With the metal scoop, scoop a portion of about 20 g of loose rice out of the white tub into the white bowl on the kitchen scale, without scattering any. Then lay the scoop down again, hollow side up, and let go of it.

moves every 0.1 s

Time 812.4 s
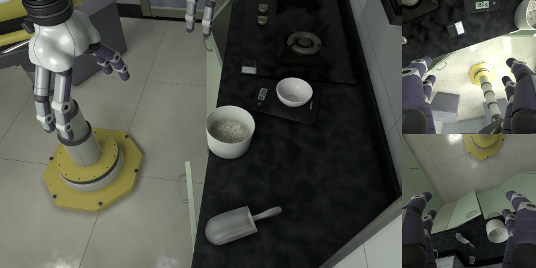C553 R424645389500600500545500589202t529383735i529616735m471616735r471384735e314580351 L508643487500600500455500411202t529617735i529383734m471383734r471617734e507586602

Lt500499500i500501500m500501500r500499500
L501500498499500500500t500488500i500512500m500512500r500488500e499498500
L501500494498500501500i500512500m500512500r500488500e497494501
L503500487496500503500t500489500i500511500m500511500r500489500e495490500
L505500480494500504500t500494500i500511500m500511500r500489500e499495498
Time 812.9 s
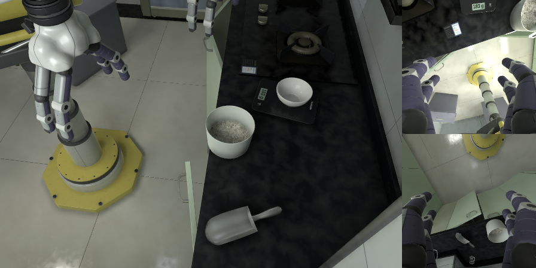C553 R424645389500600500545500589202t529383735i529616735m471616735r471384735e314580351 L509643484498600497455497411183t529605735i529396735m471396735r471604735e506584602

L507499472491500506500t500495500i500511500m500511500r500489500e507509496
L509499464487500508500t500495500i500511500m500511500r500489500e514521493
L511500457485500509500t500493500i500511500m500511500r500489500
L512500452484500510500t500492500i500511500m500511500r500489500
L512500448483500510500t500492500i500511500m500511500r500489500
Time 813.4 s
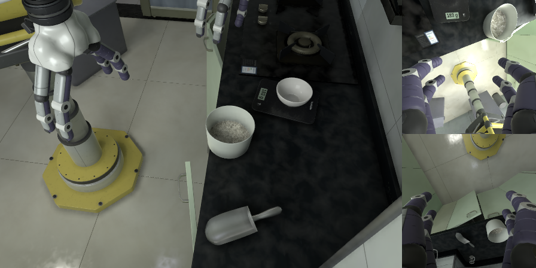C553 R424645389500600500545500589202t529383735i529616735m471616735r471384735e314580351 L514642462482595474458469415152t529593735i529414735m471414735r471586735e514594596

L512500447482499510500t500492500i500511500m500511500r500489500
L512501448482499510500t500492500i500512500m500512500r500489500
L511500447482499510500t500491500i500512500m500512500r500488500
L512501446482498510500t500491500i500512500m500512500r500488500
L512501446482498510500t500490500i500512500m500512500r500488500
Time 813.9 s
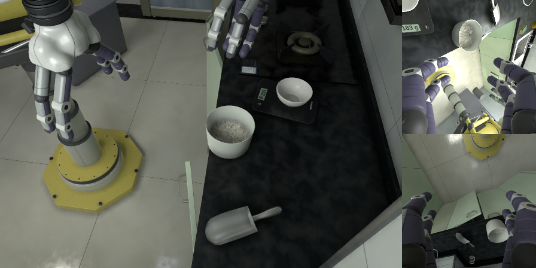C553 R424645389500600500545500589202t529383735i529616735m471616735r471384735e314580351 L519642436467581451466441426125t529581735i529430735m471430735r471570735e524613587

L512503447485497508500t500490500i500512500m500512500r500488500
L512505447488495506500t500490500i500512500m500512500r500488500
L511510447492492503500t500490500i500512500m500512500r500488500
L509512448496490501500t500489500i500512500m500512500r500488500e513540463
L509515450501489498500t500488500i500512500m500512500r500488500e513541452
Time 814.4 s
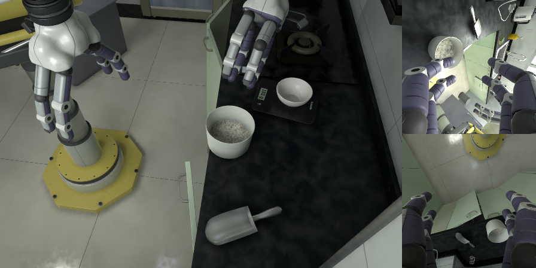C553 R424645389500600500545500589202t529383735i529616735m471616735r471384735e314580351 L525645409464568436479427435091t529564735i529448735m471448735r471552735e532634569

L510519450505488496500t500488500i500512500m500512500r500488500e512536442
L509521450508487495500t500488500i500506500m500506500r500494500e510529435
L509521450510486495500t500487500i500505500m500505500r500495500
L509521450511485495500t500487500
L510522449512485495500t500495499i500511498m500511498r500489498
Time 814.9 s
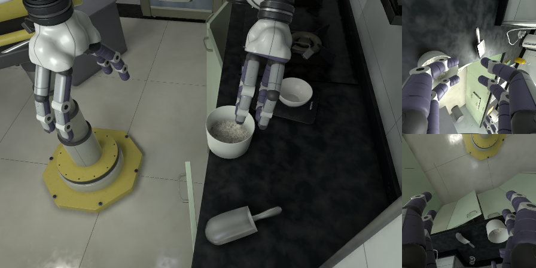C553 R424645389500600500545500589202t529383735i529616735m471616735r471384735e314580351 L532658381483580443494441419057t529542735i529460735m471460735r471541735e536649535

L510523448512485495500t500496500i500501500m500501500r500499500
L509523448512485496500t500498500
L510523449512485496500
L511522449512485497500
L510521451511486497500
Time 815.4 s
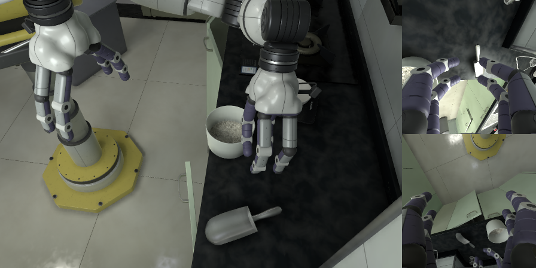C553 R424645389499600500545500589202t529383735i529616735m471616735r471384735e314580351 L538671356496592461514462409053t529540735i529461735m471461735r471540735e532649496

L509520454510487498500i500499500m500499500
L508518460508488498500
L507514468506490498500
L506510477504493497500
L504505485502495497500
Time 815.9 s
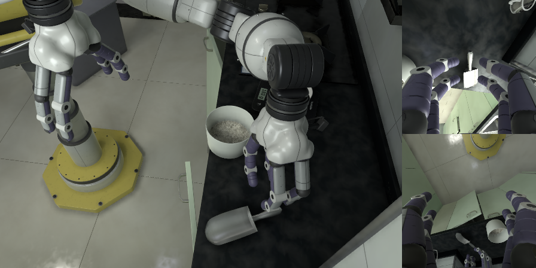C553 R424645389500600500545500589202t529383735i529616735m471616735r471384735e314580351 L542679339500597474528475407054t529540735i529460735m471460735r471540735e522644469

L502503491501496498500
L501500496
hold
hold
hold
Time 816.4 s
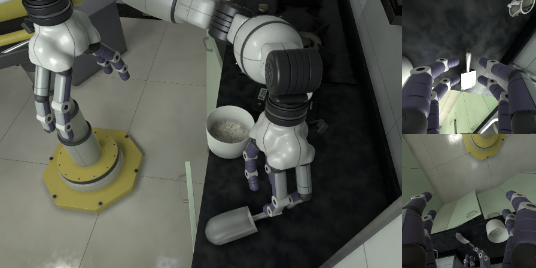C553 R424645389500600500545500589202t529383735i529616735m471616735r471384735e314580351 L542680338502597474531475408054t529540735i529460735m471460735r471540735e521643467

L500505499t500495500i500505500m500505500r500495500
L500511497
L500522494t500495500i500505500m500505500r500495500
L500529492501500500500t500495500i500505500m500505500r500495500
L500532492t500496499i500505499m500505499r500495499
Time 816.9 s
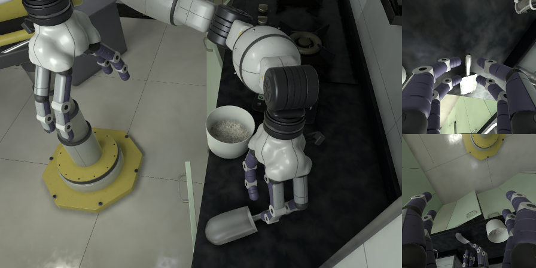C553 R424645389500600500545500589202t529383735i529616735m471616735r471384735e314580351 L542689335502597475531476408040t529533735i529466735m471466735r471533735e520646466

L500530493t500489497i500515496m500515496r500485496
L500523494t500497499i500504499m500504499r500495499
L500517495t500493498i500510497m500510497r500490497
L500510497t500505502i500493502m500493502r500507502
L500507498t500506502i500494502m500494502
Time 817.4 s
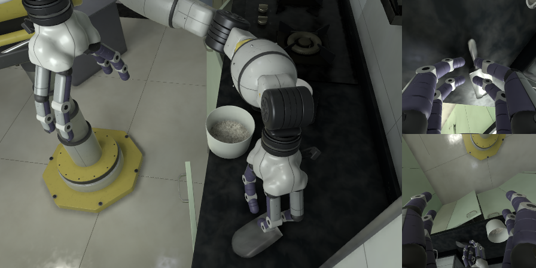C553 R424645389500600500545500589202t529383735i529616735m471616735r471384735e314580351 L543699333502597475531476408028t529527733i529474733m471474733r471526733e518650464

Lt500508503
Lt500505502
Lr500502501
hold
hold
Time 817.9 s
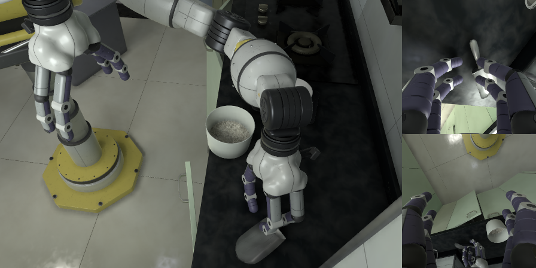C553 R424645389500600500545500589202t529383735i529616735m471616735r471384735e314580351 L543699333503597475531475408038t530533735i529469734m471469734r471533735e519651465

Lt500500499r500499500
hold
L499500500t500499499
L500497500t500501500r500498499
L500492500t500497499i500504499m500504499r500494498
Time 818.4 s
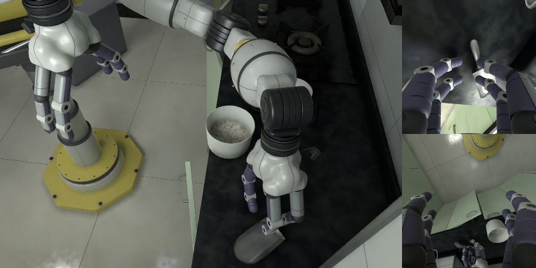C553 R424645389500600500545500589202t529383735i529616735m471616735r471384735e314580351 L542699332502597475531475408038t530533734i529469734m471469734r471532735e518650465

L501486501500499500500t500494499i500508498m500508498r500491498
L502479501500498500500t500493498i500509497m500509497r500491497
L504476501499496500500t500500501i500496501m500496501r500504501
L507477501499493500500i500493502m500493502
L510480503498490499500
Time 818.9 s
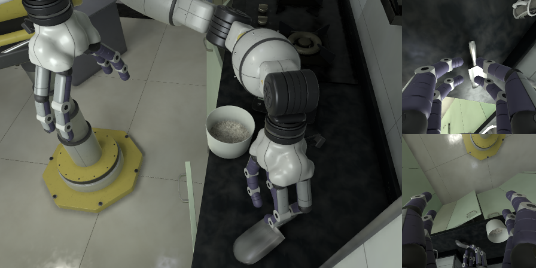C553 R424645389500600500545500589202t529383735i529616735m471616735r471384735e314580351 L545688333505596474538474411034t530530734i529470734m471470734r471530734e519646464

L513486503498487499500
L513492503498486499500
L513495502498487499500e501503504
L511496502498489498500
L507498502498492498500
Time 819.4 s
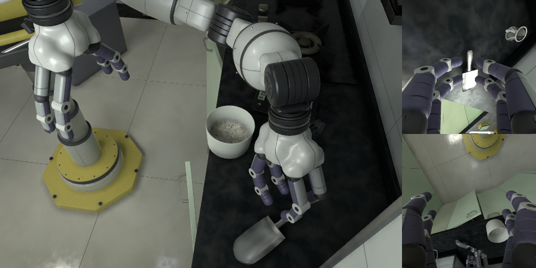C553 R424645389500600500545500589202t529383735i529616735m471616735r471384735e314580351 L551684334513595472556470423036t530531735i529469734m471469734r471531734e520645466

L504500501499495499500
hold
L501500500
hold
hold
hold
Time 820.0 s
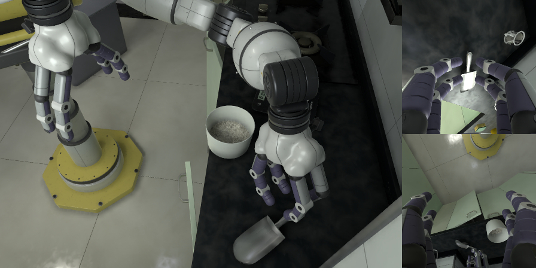C553 R424645389500600500545500589202t529383735i529616735m471616735r471384735e314580351 L552684335514595472558469425036t530531735i529469734m471469734r471531734e521646467

hold
L501504499
L502509498500501500500
L504518496501502500500
L506523494501502500500
L506525493500502500500
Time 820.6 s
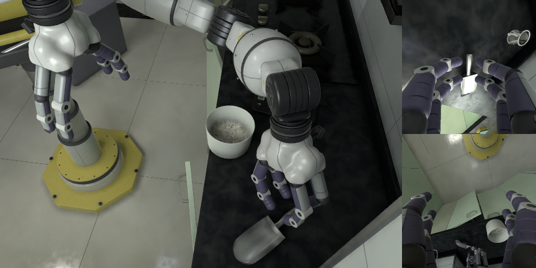C553 R424645389500600500545500589202t529383735i529616735m471616735r471384735e314580351 L554690333513595473556470423036t530531735i529469734m471469734r471531734e519647465

L505523494500502500500
L503519495
L502513495
L501509497
L501505499
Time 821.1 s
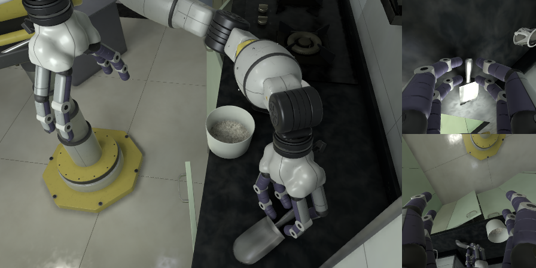C553 R424645389500600500545500589202t529383735i529616735m471616735r471384735e314580351 L555699330512595473555471422036t530531735i529469734m471469734r471531734e518650464

L500502500
hold
hold
hold
Lt500495500i500505500m500505500r500495500
hold
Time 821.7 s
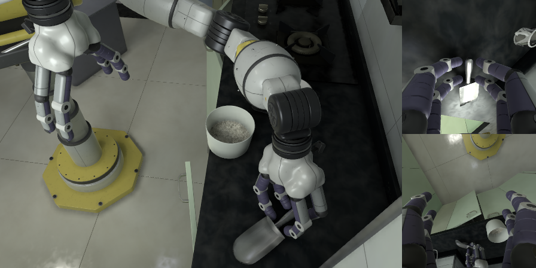C553 R424645389500600500545500589202t529383735i529616735m471616735r471384735e314580351 L556700330512595472555470422035t530530735i529470735m471470735r471531734e518650464

L500501499t500495500i500505500m500505500
Lt500495500i500505500m500505500r500495500
Lt500495500i500505500m500505500r500495500
Lt500495500i500505500m500505500
Lt500495500i500505500m500505500r500495500
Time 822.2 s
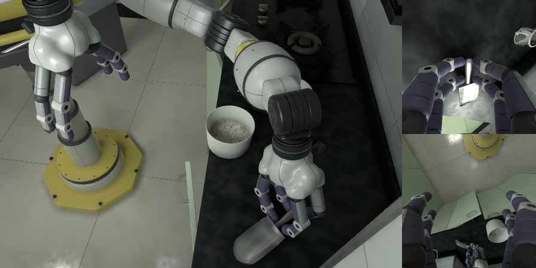C553 R424645389500600500545500589202t529383735i529616735m471616735r471384735e314580351 L555700330512595472555470422019t530522735i529477735m471477735r471523734e518650464

Lt500500499i500500499m500505500r500495500
Lt500500499i500500499m500506499
Lm500500499r500495500
Li500501500m500502500r500499500
Lt500490496i500515495m500514494r500486494
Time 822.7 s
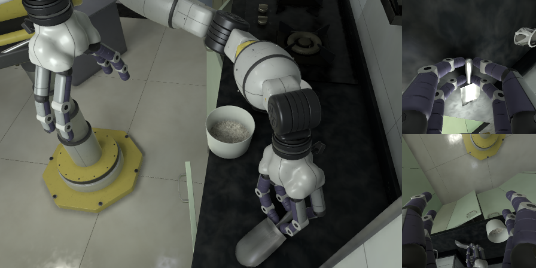C553 R424645389500600500545500589202t529383735i529616735m471616735r471384735e314580351 L556700330512595472555470422020t530522734i529477734m471480735r471518735e518650464

Lt500480492i500528488m500529487r500474487
Lt500474488i500537482m500537481r500465481
Lt500476489i500535483r500466482
Lr500466483
hold
Li500536483
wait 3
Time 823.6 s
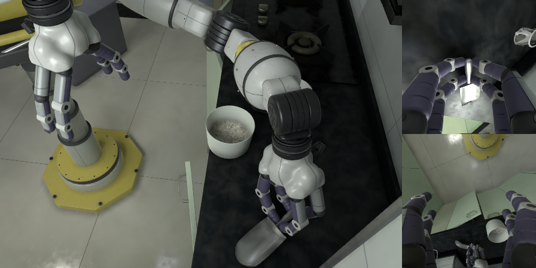C553 R424645389500600500545500589202t529383735i529616735m471616735r471384735e314580351 L556700330512595472555470422014t530519733i529479734m471483734r471516733e518650464

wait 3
L500496500
L500492500
L501484500500500499500
L502478501501501499500
L503469504501502497500r500468484
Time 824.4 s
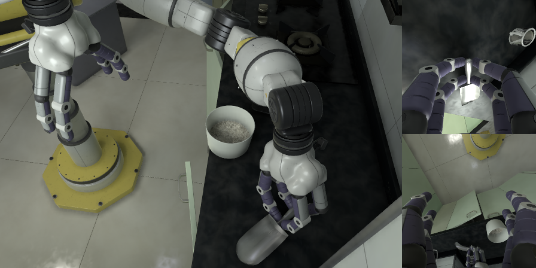C553 R424645389500600500545500589202t529383735i529616735m471616735r471384735e314580351 L556694330513595473554470422014t530519733i529479734m471483734r471516733e518648463

L504461507502503496500
L505456511502505494500
L505454514503507492500
L505453517504509490500
L505453520504509490500
